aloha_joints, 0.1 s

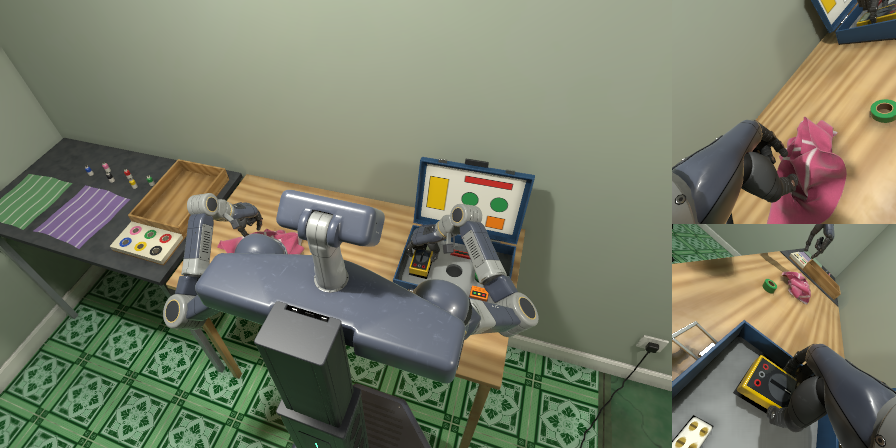R joints 37 56 -69 81 83 -82 -57, 480 -85 59, 0 0 -100, -3 100 0, 34, tips 15 14 124, 15 82 125, 6 45 63, -10 42 56, -22 42 51. L joints 107 60 -65 105 84 -87 -31, 348 451 152, 0 0 -100, -94 34 0, 16, tips 15 -25 124, 15 -69 126, 7 -44 74, -10 -41 66, -21 -39 60. Torso joints 547. Base. Camera -428 -274 1250, 59 32 -74, 37 -92 -10
[1.864, 1.045, -1.142, 1.825, 1.465, -1.518, -0.539, 0.17, 0.015, -0.025, 0.124, 0.015, -0.069, 0.126, 0.007, -0.044, 0.074, -0.010, -0.041, 0.066, -0.021, -0.039, 0.060, 0.646, 0.969, -1.198, 1.417, 1.449, -1.430, -0.998, 0.35, 0.015, 0.014, 0.124, 0.015, 0.082, 0.125, 0.006, 0.045, 0.063, -0.010, 0.042, 0.056, -0.022, 0.042, 0.051, 0.547, 0.000, 0.000, 0.000]

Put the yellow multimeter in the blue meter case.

[1.865, 1.045, -1.142, 1.826, 1.466, -1.518, -0.539, 0.17, 0.015, -0.025, 0.124, 0.015, -0.068, 0.126, 0.007, -0.044, 0.074, -0.010, -0.040, 0.065, -0.022, -0.039, 0.059, 0.654, 0.961, -1.197, 1.420, 1.447, -1.425, -0.996, 0.20, 0.016, 0.032, 0.121, 0.016, 0.064, 0.123, 0.006, 0.045, 0.063, -0.010, 0.042, 0.057, -0.022, 0.042, 0.051, 0.547, 0.000, 0.000, 0.000]
